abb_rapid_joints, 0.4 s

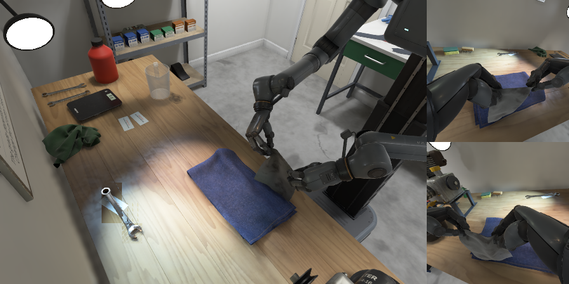R joints 5 20 -14 95 52 -51 23, 564 -124 182, -8 71 -70, 100 2 -9, 0, tips 13 41 123, 24 52 125, 6 52 125, -13 47 121. L joints 12 19 -39 92 27 -38 57, 557 -17 176, -5 -70 -71, -100 -2 9, 0, tips 15 -48 119, 24 -55 125, 6 -57 125, -13 -50 121. Torso joints 874. Base. Camera 1070 255 829, -41 -57 -71, -83 56 3
T_ROB_R: MoveAbsJ [5.1,19.8,-14.1,95.2,51.8,-51.2,23.1], vmax, fine, tool0;
T_ROB_R: g_MoveTo 0.0;
T_ROB_R: Set_thumb [13.0,40.9,122.8];
T_ROB_R: Set_index [23.9,51.8,125.3];
T_ROB_R: Set_middle [5.6,52.2,125.0];
T_ROB_R: Set_ring [-12.6,47.4,121.2];
T_ROB_L: MoveAbsJ [11.8,18.8,-38.8,92.3,26.6,-37.9,56.9], vmax, fine, tool0;
T_ROB_L: g_MoveTo 0.0;
T_ROB_L: Set_thumb [15.4,-48.1,119.5];
T_ROB_L: Set_index [24.2,-55.2,124.8];
T_ROB_L: Set_middle [5.6,-56.5,124.7];
T_ROB_L: Set_ring [-12.8,-49.6,121.1];
Set_torso [874.3];
Set_base [0.0,0.0,0.0];

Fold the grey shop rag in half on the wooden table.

T_ROB_R: MoveAbsJ [9.2,19.3,-14.5,89.2,53.0,-52.4,23.5], vmax, fine, tool0;
T_ROB_R: Set_thumb [22.0,76.4,103.3];
T_ROB_R: Set_index [22.0,26.7,112.5];
T_ROB_R: Set_middle [5.6,40.4,118.4];
T_ROB_R: Set_ring [-12.1,47.4,121.2];
T_ROB_L: MoveAbsJ [15.7,18.4,-38.9,87.0,32.3,-38.3,55.6], vmax, fine, tool0;
T_ROB_L: Set_thumb [21.2,-71.3,106.5];
T_ROB_L: Set_index [22.3,-34.2,114.8];
T_ROB_L: Set_middle [5.6,-45.7,119.0];
T_ROB_L: Set_ring [-12.9,-49.5,121.1];
